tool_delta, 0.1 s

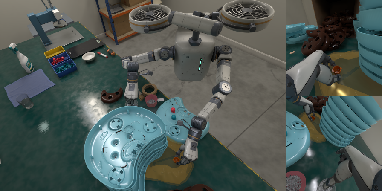R -122 789 646, 0 100 0, -15 0 -99, 72, tips 15 -12 123, 15 105 124, 6 43 74, -10 40 66, -21 39 60. L 88 885 328, -55 82 -17, -3 18 98, 14, tips 16 -24 125, 15 -61 125, 6 -44 68, -9 -40 60, -21 -39 54. Camera 904, -7 74 66, 99 10 0

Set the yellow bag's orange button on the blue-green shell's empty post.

R507499494497501495495t500505501i500495501m500500500r500500500l500499500 L503499495500500500487t500486497i502513496m500500497r500499498l500499498
